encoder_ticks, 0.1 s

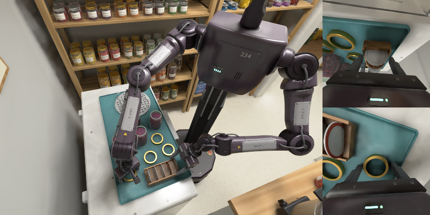R joints 70 21 -103 41 -63 3 -136, 590 -243 873, 0 0 -100, 93 -37 0, 88. L joints 34 30 -77 98 -19 -44 62, 452 -52 912, 45 -42 -79, 68 74 0, 76. Torso joints 890. Base. Camera 778 -31 1729, -59 -24 -77, -45 89 7
2848,2288,875,2515,1335,2078,504,88,2435,2385,1170,3168,1827,1550,2750,76,890,0,0,2048

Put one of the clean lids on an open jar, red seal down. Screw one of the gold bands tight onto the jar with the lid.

2843,2282,869,2504,1345,2081,502,64,2433,2381,1167,3157,1834,1556,2745,60,890,0,0,2048
